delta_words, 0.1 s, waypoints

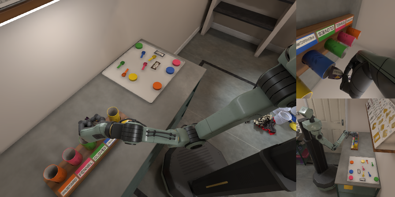R -243 651 313, -52 33 79, -77 22 -60, 0, tips 23 41 129, 25 62 130, 8 54 76, -13 52 67. Base. Camera 822, 3 83 56, 100 -4 0

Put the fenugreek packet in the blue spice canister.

R right 10 down 5 away 5 tipnear 7 tipleft 9 open 1t500507497i501494497m500500501r500499500 B500500500
